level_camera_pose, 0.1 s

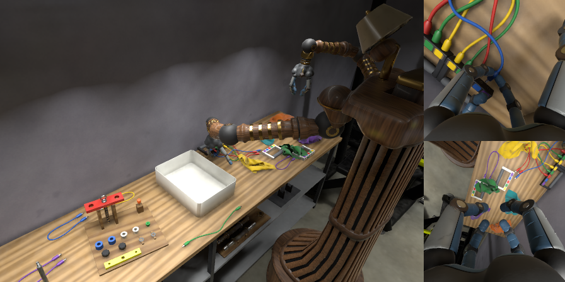R 581 683 1676, 0 100 0, -41 0 91, 44, tips 0 -32 178, 31 0 179, 0 31 178, -32 0 179. L 87 1142 1609, 14 97 20, 67 5 -74, 163, tips 0 148 155, 14 0 177, 0 -34 132, -15 0 178. Base. Camera 1170, 3 54 84, 100 -5 0
R645671669500600500459500591044t500500500i500500500m500500500r500500500 L522785652514597520567505426163t500500500i500500500m500500500r500500500 B500500500

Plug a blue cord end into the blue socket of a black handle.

L522786653515597519568504427163i490500494r509500495
